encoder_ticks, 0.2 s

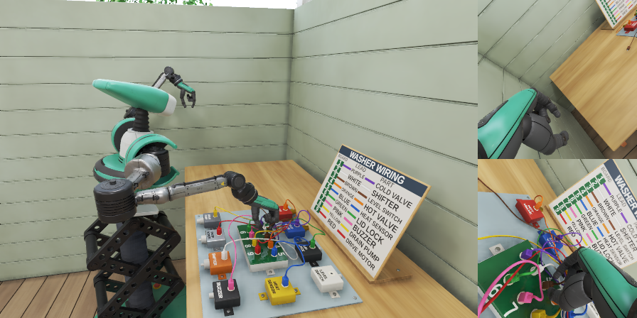R joints 101 130 -90 127 79 -52 0, 332 -537 79, 2 -19 -98, 100 -4 3, 9, tips 15 30 124, 16 63 125, 6 44 72, -10 40 64, -22 40 57. L joints 134 78 -75 91 109 -102 -8, 424 385 380, 0 -1 -100, -85 52 0, 16, tips 15 -25 124, 16 -68 125, 7 -43 74, -10 -40 65, -21 -39 60. Torso joints 204. Base. Camera -155 -1183 594, 48 82 -32, 86 -51 0
3192,3527,1025,3495,2949,1461,2045,9,15,30,124,16,63,125,6,44,72,-10,40,64,-22,40,57,3573,2930,1200,3083,3290,892,1961,16,15,-25,124,16,-68,125,7,-43,74,-10,-40,65,-21,-39,60,204,0,0,2048

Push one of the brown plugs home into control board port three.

3187,3515,1046,3492,2959,1433,2050,16,15,25,124,15,68,125,6,44,73,-10,40,66,-22,40,58,3572,2930,1200,3084,3290,892,1961,15,16,-26,124,15,-69,125,6,-43,74,-10,-40,65,-21,-39,60,204,0,0,2048
